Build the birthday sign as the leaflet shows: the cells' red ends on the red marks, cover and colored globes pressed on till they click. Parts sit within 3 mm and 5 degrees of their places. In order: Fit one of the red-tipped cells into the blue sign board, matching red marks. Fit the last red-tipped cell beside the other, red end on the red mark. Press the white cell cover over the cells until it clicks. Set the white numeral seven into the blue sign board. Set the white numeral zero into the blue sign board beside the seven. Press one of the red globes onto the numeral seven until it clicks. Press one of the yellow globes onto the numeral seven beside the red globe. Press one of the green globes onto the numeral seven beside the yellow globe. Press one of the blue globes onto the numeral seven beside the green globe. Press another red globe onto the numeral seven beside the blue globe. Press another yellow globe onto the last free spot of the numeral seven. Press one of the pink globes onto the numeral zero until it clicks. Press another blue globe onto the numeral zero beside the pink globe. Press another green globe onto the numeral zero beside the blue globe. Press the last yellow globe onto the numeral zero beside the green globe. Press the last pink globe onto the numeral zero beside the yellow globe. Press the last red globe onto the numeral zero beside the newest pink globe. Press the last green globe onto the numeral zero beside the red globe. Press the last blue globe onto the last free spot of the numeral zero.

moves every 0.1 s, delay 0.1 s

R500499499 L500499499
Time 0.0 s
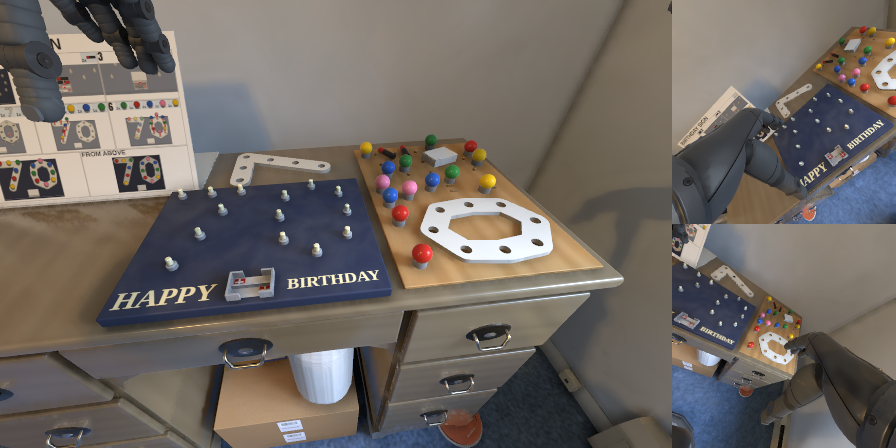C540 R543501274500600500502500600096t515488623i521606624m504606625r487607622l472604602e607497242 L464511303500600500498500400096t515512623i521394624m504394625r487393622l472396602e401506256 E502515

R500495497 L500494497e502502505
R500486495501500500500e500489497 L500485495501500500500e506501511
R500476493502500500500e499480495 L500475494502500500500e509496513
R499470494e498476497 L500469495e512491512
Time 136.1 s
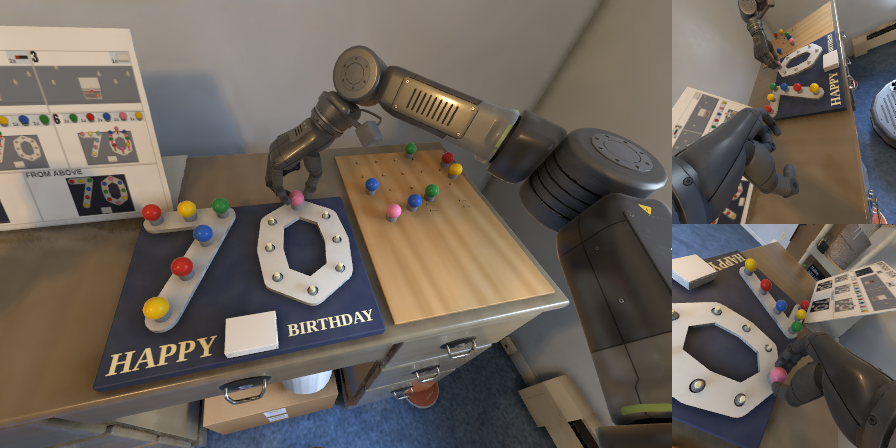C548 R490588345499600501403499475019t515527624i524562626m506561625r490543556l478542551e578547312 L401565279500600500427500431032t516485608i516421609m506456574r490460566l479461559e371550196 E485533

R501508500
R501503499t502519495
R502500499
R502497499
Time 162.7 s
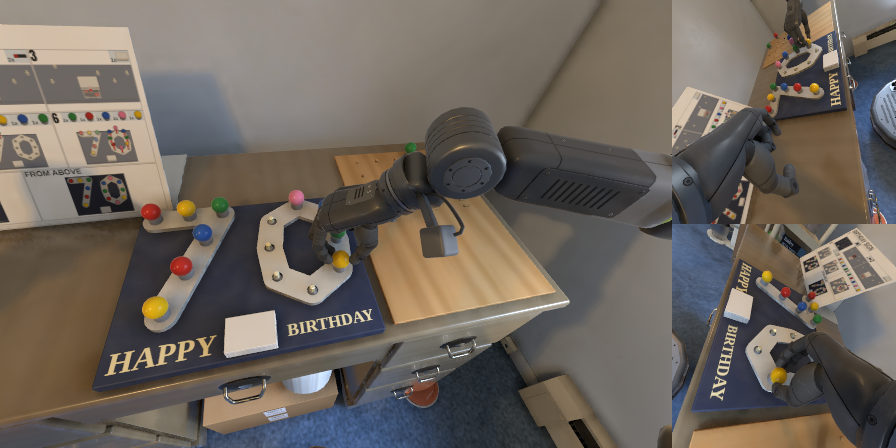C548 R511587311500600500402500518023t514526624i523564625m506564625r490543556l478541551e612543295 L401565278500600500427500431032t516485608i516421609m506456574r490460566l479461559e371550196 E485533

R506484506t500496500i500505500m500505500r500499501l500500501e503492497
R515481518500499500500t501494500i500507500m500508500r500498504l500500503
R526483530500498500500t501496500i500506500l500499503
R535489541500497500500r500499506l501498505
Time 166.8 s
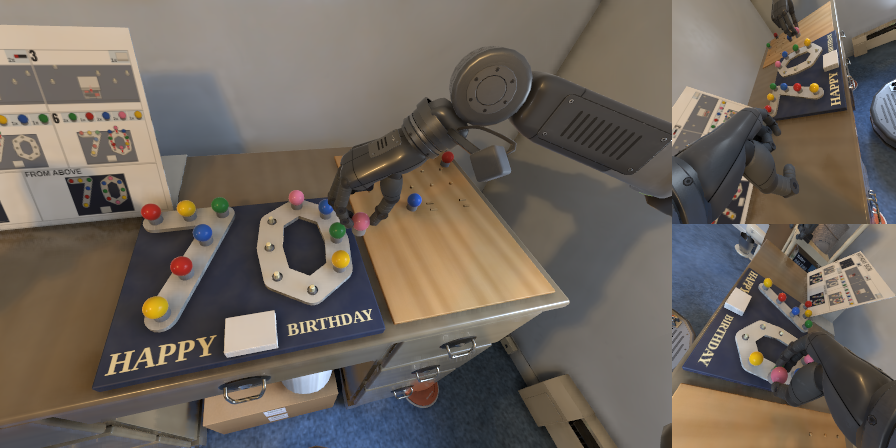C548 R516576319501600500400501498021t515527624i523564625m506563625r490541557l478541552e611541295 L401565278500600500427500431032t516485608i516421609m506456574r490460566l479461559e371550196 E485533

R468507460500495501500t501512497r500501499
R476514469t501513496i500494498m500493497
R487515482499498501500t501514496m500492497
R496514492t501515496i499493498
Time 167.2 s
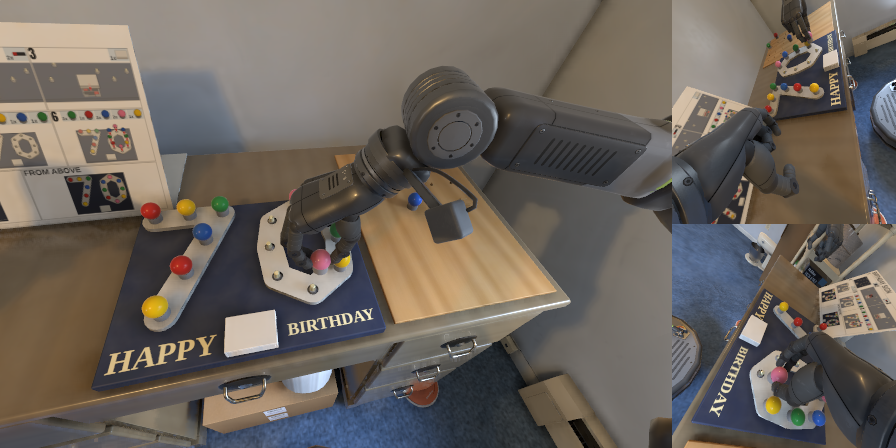C549 R502579302500600501400500492021t515527624i523564625m506563626r490542556l478542551e604538300 L401565278500600500427500431032t516485608i516421609m506456574r490460566l479461559e371550196 E485533

R500509498500500500500m499492497
R501504500
hold
hold
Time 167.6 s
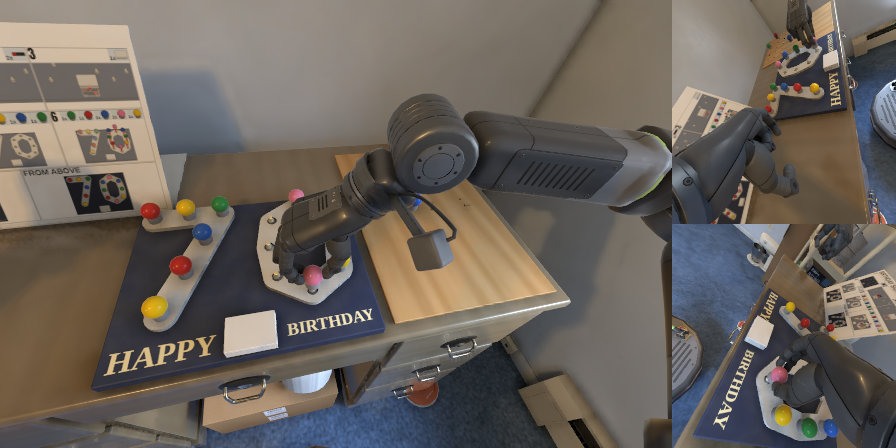C549 R501583300500600500400500492021t515528624i524564625m506563625r490543556l478542551e602540301 L401565278500600500427500431032t516485608i516421609m506456574r490460566l479461559e371550196 E485533

Rt501511497i499495499m500494497
hold
hold
R501501500m500494498
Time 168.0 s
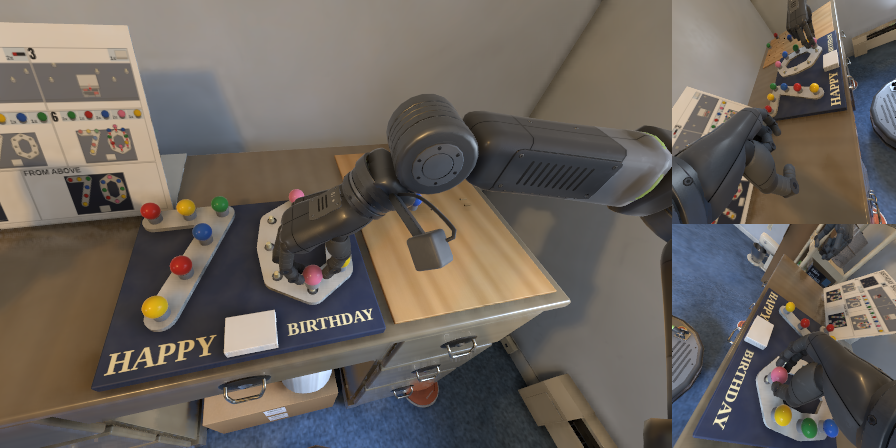C549 R501583300500600500400500492021t515527624i523564625m506563625r490543556l478542551e602540301 L401565278500600500427500431032t516485608i516421609m506456574r490460566l479461559e371550196 E485533

R501503499
R501505499
R501505499
R501506500
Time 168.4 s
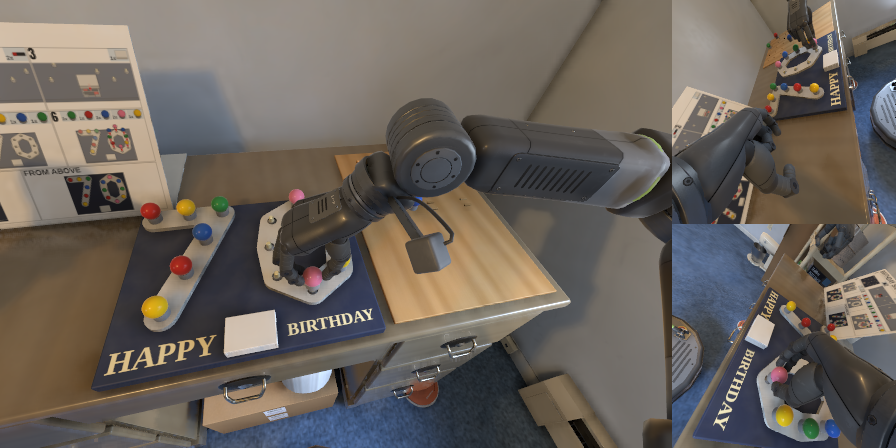C549 R501585300500600500400500492021t515527624i523564625m506563625r490543556l478542551e602540301 L401565278500600500427500431032t516485608i516421609m506456574r490460566l479461559e371550196 E485533

R501508499
R501510499
R501511499
R502510500
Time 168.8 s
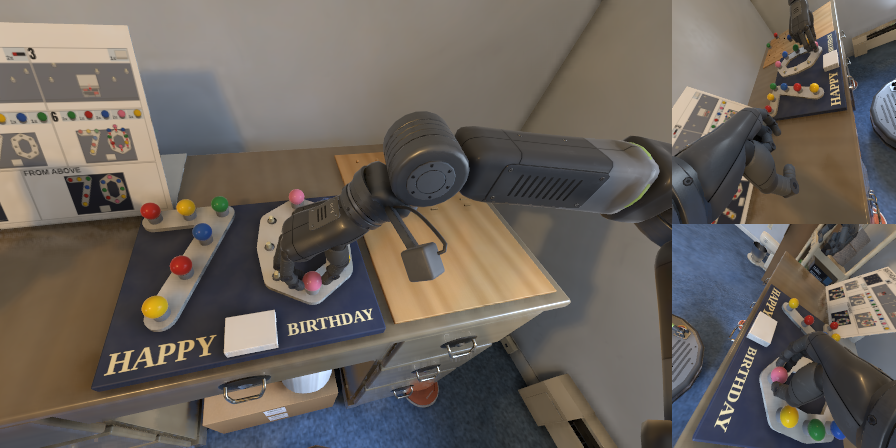C549 R501588300500600500400500492021t515527624i523564625m506563625r490543556l478542551e602542301 L401565278500600500427500431032t516485608i516421609m506456574r490460566l479461559e371550196 E485533

R502511500t500514497m500494498
R501506500t500516496i499494498m500493498e500500500
R500493499t500510497e501493499
R501488499t500508498i500497499m500496499
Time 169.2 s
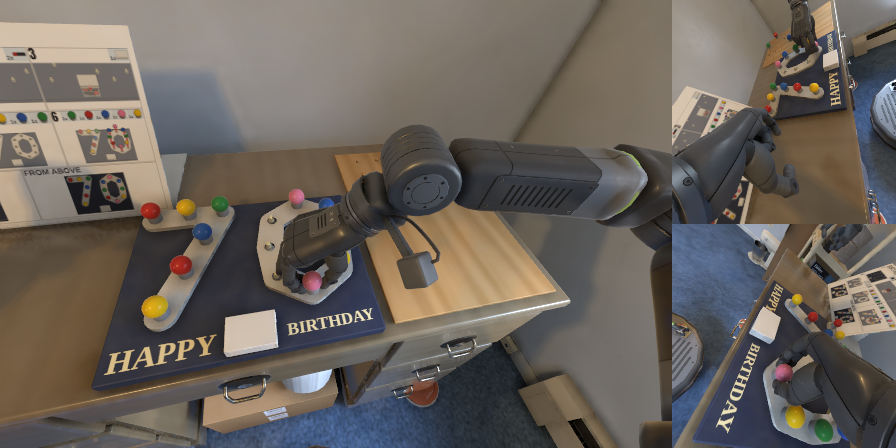C549 R501591301501600500400501492015t515531623i523561625m506561624r490543556l478542551e602543301 L401565278500600500427500431032t516485608i516421609m506456574r490460566l479461559e371550196 E485533

R501490499t500510497i500496499m500495498
R500493500t500507498i500497499m500496498
hold
R501498499
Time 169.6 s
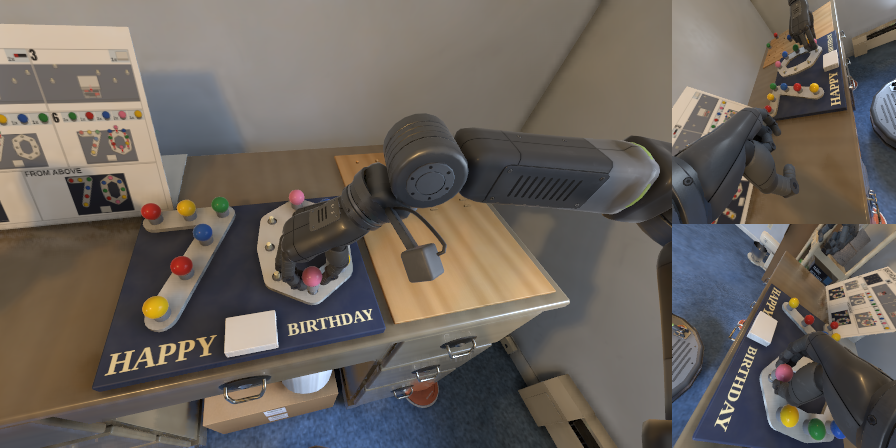C548 R501588301500600500400500492015t515531623i523561624m507561625r490543556l478542551e602541301 L401565278500600500427500431032t516485608i516421609m506456574r490460566l479461559e371550196 E485533

Rt500509498i499496499m499495498
hold
hold
hold
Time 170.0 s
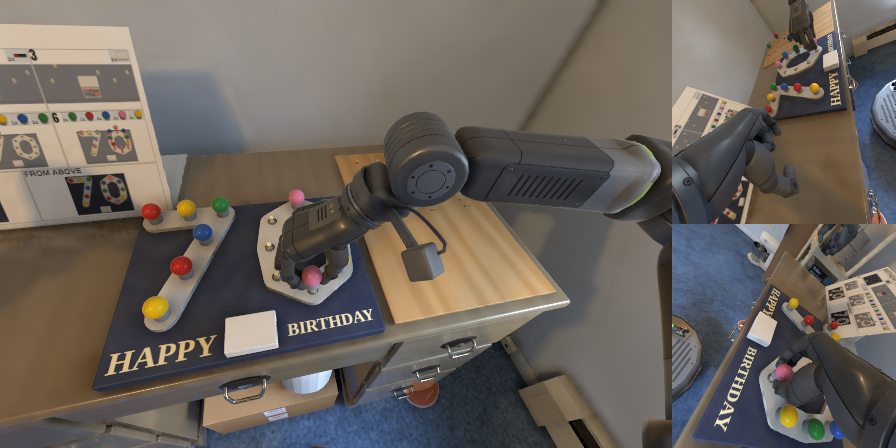C548 R501588301500600500400500492015t515531623i523561624m506561624r490543556l478542551e602541301 L401565278500600500427500431032t516485608i516421609m506456574r490460566l479461559e371550196 E485533

R501498499
R501497499
hold
hold
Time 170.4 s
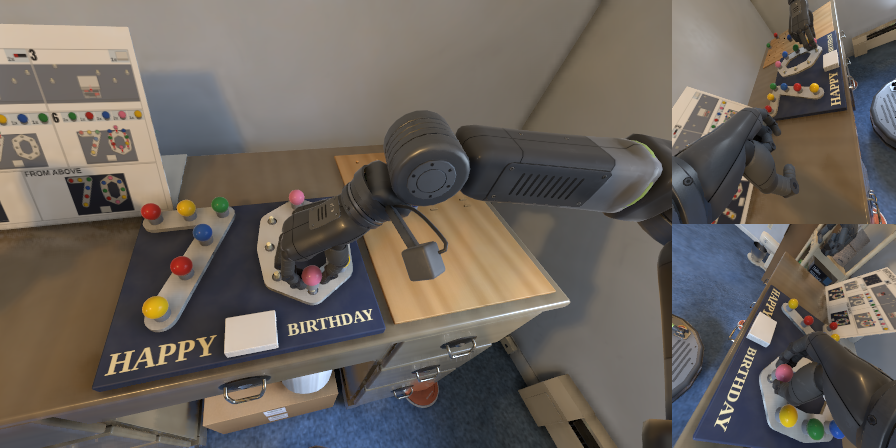C548 R501587300500600500400500492015t515531623i523561625m506561624r490543556l478542551e602541301 L401565278500600500427500431032t516485608i516421609m506456574r490460566l479461559e371550196 E485533

hold
R501501499
R502502499
R502504499
R502504499
R501505499
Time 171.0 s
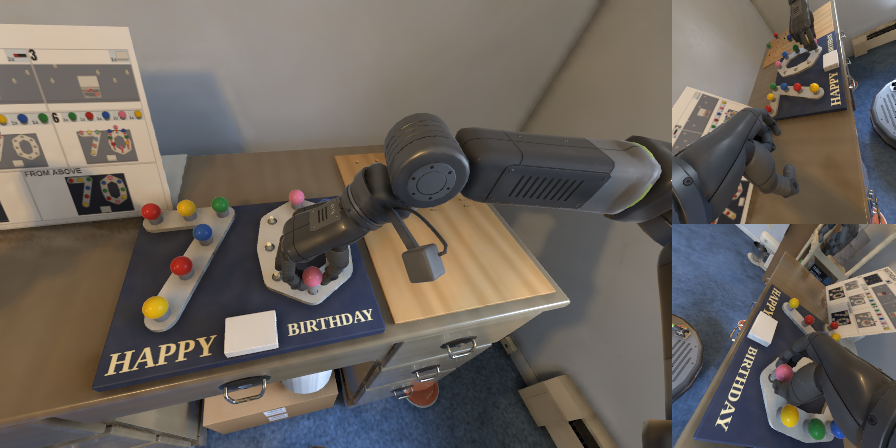C548 R501588300500600500400500492015t515531623i523561625m506561624r490543556l478542551e603541301 L401565278500600500427500431032t516485608i516421609m506456574r490460566l479461559e371550196 E485533

R501505500
R501505500
R501504499
hold
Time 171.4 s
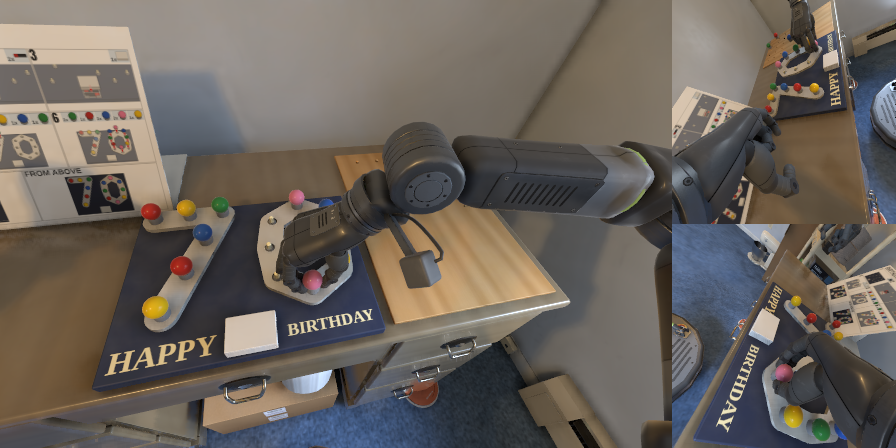C548 R501590301500600500400500492015t515531623i523561625m506561624r490543556l478542551e603542301 L401565278500600500427500431032t516485608i516421609m506456574r490460566l479461559e371550196 E485533

hold
hold
Rt500504499i500498499m500497499
Rt501500500i500499500m500499500
Rt500499500i500501500m500501500
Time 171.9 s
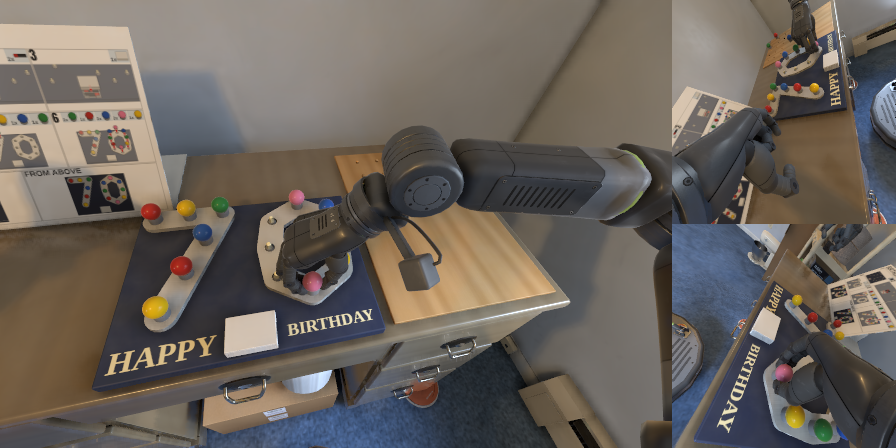C548 R501591300500600500400500492015t515531624i523561625m506561624r490543556l478542551e603543301 L401565278500600500427500431032t516485608i516421609m506456574r490460566l479461559e371550196 E485533

Rt500499500i500502500m500502500
Rt500498500i500503500m500503500
Rt500497500i500503500m500503500
Rt500494500i500507500m500508500r500500503l501498502
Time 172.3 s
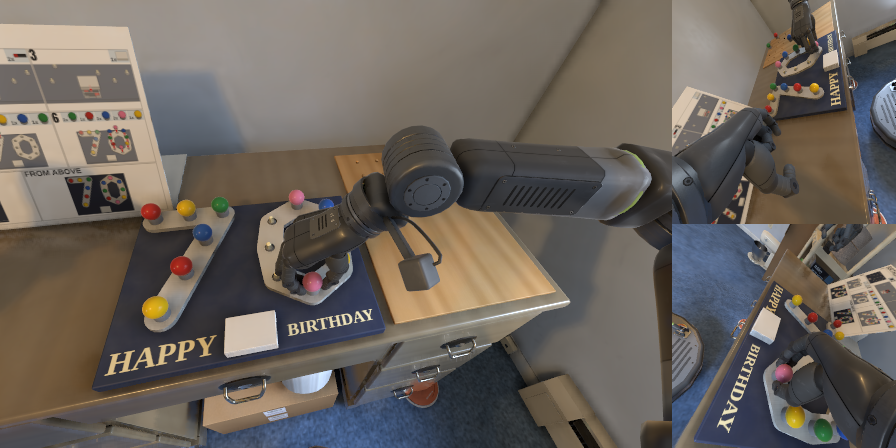C548 R501591300500600500400500492020t515529624i523563625m506563625r490543556l478542551e603543301 L401565278500600500427500431032t516485608i516421609m506456574r490460566l479461559e371550196 E485533

Rr500499503l501498503
Ri500505501r500498507l500498505
Rt500498501m500502501r500500504l500499504
Rr500499503
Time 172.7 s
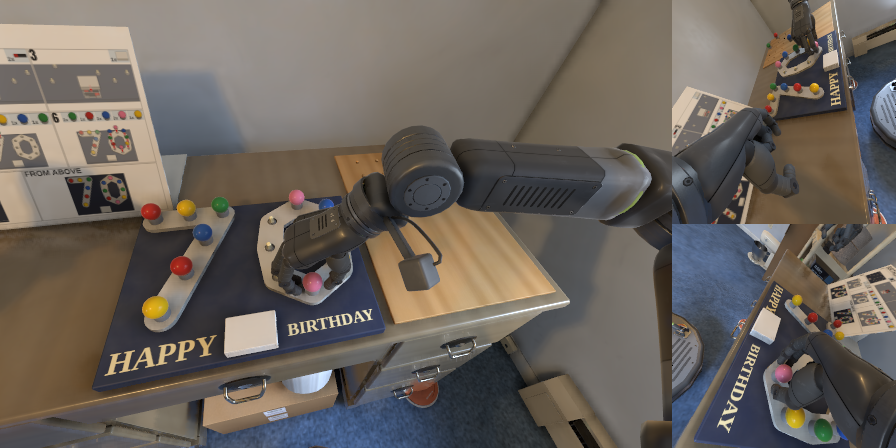C548 R501591300500600500400500492032t515523624i523570625m506571625r490541560l479539554e603543301 L401565278500600500427500431032t516485608i516421609m506456574r490460566l479461559e371550196 E485533

Rr500500502l501500502
hold
Rr500500502l500500502
R501497500r500500502
R501493500
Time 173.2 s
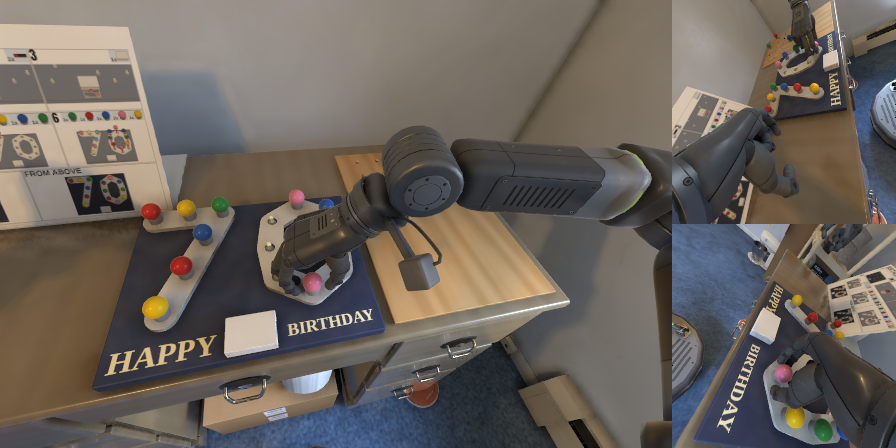C548 R501591300500600500400500492035t515522625i523571626m506572626r490541564l479539559e603543301 L401565278500600500427500431032t516485608i516421609m506456574r490460566l479461559e371550196 E485533

R501489499r500499501
R501488499
R501491499
R501495500
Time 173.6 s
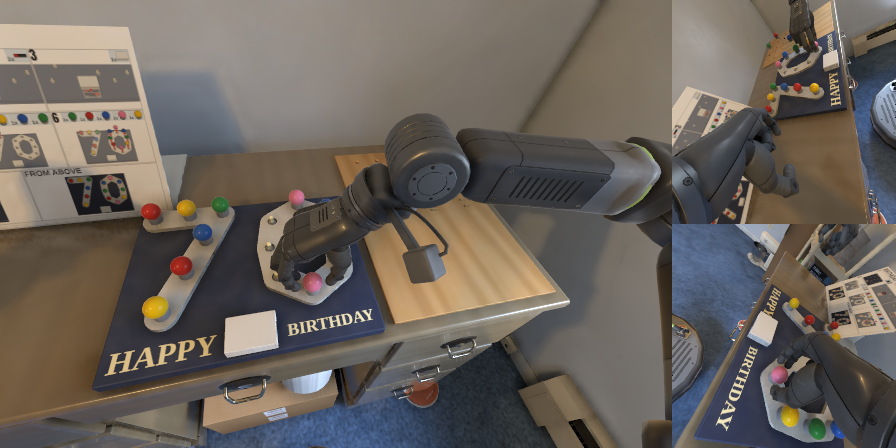C548 R501587300500600500400500492035t515522625i523571626m506572626r490540566l478539559e603542301 L401565278500600500427500431032t516485608i516421609m506456574r490460566l479461559e371550196 E485533

hold
R501498499
hold
hold
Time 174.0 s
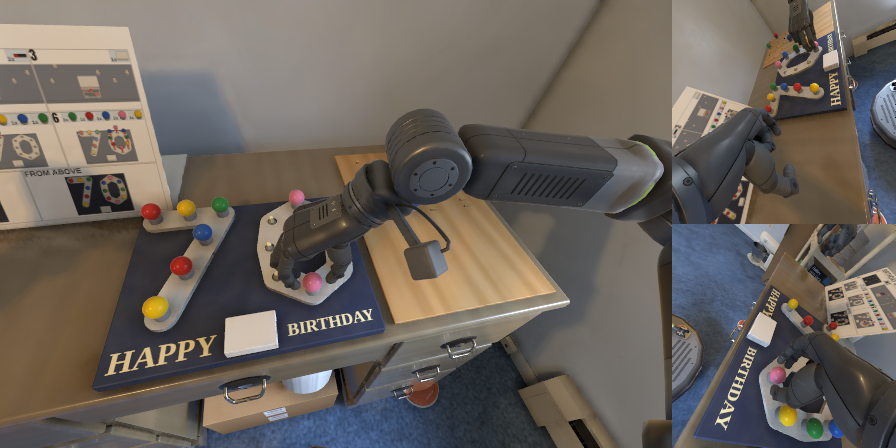C548 R501587300500600500400500492035t515522625i523571626m506572626r490540566l478539559e603541301 L401565278500600500427500431032t516485608i516421609m506456574r490460566l479461559e371550196 E485533

hold
R500501500t500507500i500494500m500495500
hold
R500501500t500506500i500494500m500494500
Rt500506500i500494500m500494500
